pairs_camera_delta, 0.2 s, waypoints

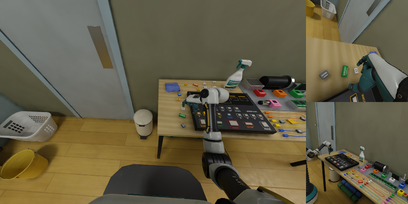R 242 47 707, 2 65 76, -71 -53 47, 43, tips 15 7 125, 15 87 125, 7 44 74, -10 40 66, -21 39 59. Base. Camera 649, 0 -67 -75

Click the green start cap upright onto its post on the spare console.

position x=-21 y=+8 z=+14 rotation rx=-1.1 ry=-12.7 rz=-13.4 grip=-1 thumb thumb_x=+0 thumb_y=+0 thumb_z=+0 index index_x=+0 index_y=+0 index_z=+0 middle middle_x=+0 middle_y=+0 middle_z=+0 ring ring_x=+0 ring_y=+0 ring_z=+0 little little_x=+0 little_y=+0 little_z=+0 | base forward=+0 left=+0 turn_left=+0.0
